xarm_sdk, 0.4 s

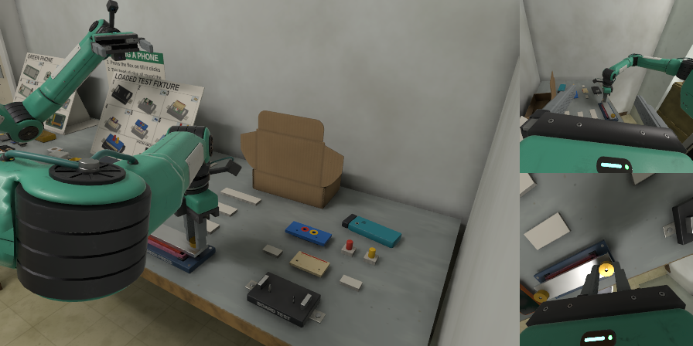R 570 -254 57, -1 0 -100, 11 -99 0, 27. L 605 173 380, -1 -100 -8, -100 1 -2, 110. Camera 317 -842 517, 52 73 -44, 82 -57 1
right.set_servo_cartesian([569.8, -254.4, 56.7, 179.9, 0.3, 6.1])
right.set_gripper_position(206)
left.set_servo_cartesian([605.4, 173.3, 380.0, -169.0, -85.3, -101.4])
left.set_gripper_position(850)

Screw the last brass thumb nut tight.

right.set_servo_cartesian([568.8, -254.0, 56.7, 179.8, -0.2, -45.1])
right.set_gripper_position(0)
left.set_servo_cartesian([605.0, 173.4, 380.1, -168.1, -85.3, -102.3])
